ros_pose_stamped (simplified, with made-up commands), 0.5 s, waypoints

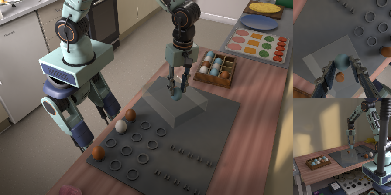R 512 0 157, 0 -1 -100, -63 -78 1, 38. Base. Camera 737 -642 720, -36 65 -67, 87 49 0
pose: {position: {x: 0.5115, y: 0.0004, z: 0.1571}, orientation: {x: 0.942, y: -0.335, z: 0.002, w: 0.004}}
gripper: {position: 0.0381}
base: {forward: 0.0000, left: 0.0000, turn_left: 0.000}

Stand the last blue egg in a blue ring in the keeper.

pose: {position: {x: 0.6143, y: 0.1742, z: 0.1505}, orientation: {x: 0.942, y: -0.335, z: 0.005, w: 0.000}}
gripper: {position: 0.0364}
base: {forward: 0.0000, left: 0.0011, turn_left: 0.000}
